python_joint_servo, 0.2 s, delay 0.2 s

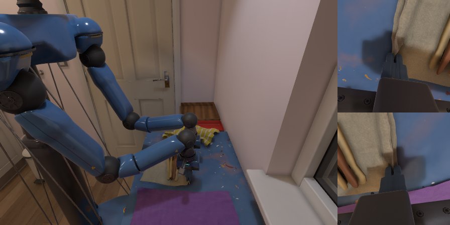R joints -22 18 87 -1 -103 -63, 524 -44 843, 5 0 -100, 99 -10 5, 2. L joints -15 18 87 0 -103 -81, 542 97 842, 5 -1 -100, -99 10 -5, 2. Torso joints 685. Base. Camera 494 -612 1504, -7 87 -48, 100 6 -5
right.servo_j([-0.380, 0.320, 1.525, -0.022, -1.798, -1.097])
right.gripper.move(0.002)
left.servo_j([-0.255, 0.322, 1.519, -0.006, -1.794, -1.417])
left.gripper.move(0.002)
torso.move(0.685)
base.move(0.000, 0.000, 0.000)

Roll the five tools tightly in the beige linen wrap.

right.servo_j([-0.413, 0.256, 1.672, -0.082, -1.790, -1.082])
right.gripper.move(0.003)
left.servo_j([-0.267, 0.244, 1.688, -0.029, -1.774, -1.412])
left.gripper.move(0.003)
